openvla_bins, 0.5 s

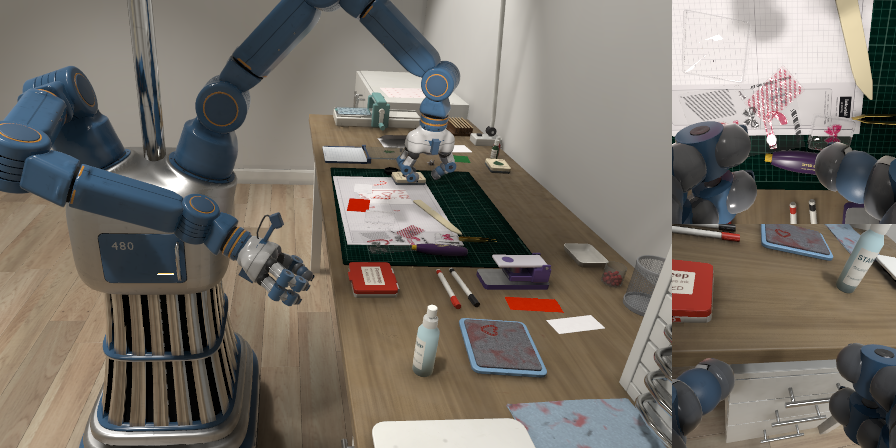R -68 104 975, 86 52 1, -13 25 -96, 55, tips 0 -40 116, 15 38 117, -16 39 117. L 204 -117 1231, -7 84 55, 99 -1 13, 32, tips 0 28 108, 15 -26 109, -15 -27 109. Camera 1345, 5 -89 -44

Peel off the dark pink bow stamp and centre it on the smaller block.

done
